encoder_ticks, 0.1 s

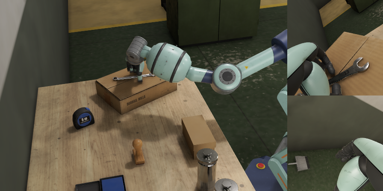R joints 124 10 -85 90 -94 95 -100, 503 62 1254, 0 0 -100, 100 0 0, 96, tips 15 -12 123, 21 106 124, 4 106 125, -13 107 122. L joints 52 49 -16 60 78 -85 -51, 623 484 966, 5 -5 -100, -74 67 -7, 12, tips 17 -28 107, 18 -65 108, 6 -44 67, -10 -41 60. Torso joints 400. Camera -176 1501 1726, 51 -66 -55, -82 -57 -6
3456,2159,1084,3070,979,3125,906,96,15,-12,123,21,106,124,4,106,125,-13,107,122,2643,2603,1871,2733,2932,1077,1463,12,17,-28,107,18,-65,108,6,-44,67,-10,-41,60,400

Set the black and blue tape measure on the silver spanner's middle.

3456,2159,1084,3070,979,3125,906,96,15,-12,123,21,106,124,4,106,125,-13,107,122,2645,2603,1871,2733,2931,1077,1463,16,17,-25,106,18,-69,108,6,-44,73,-10,-40,65,400
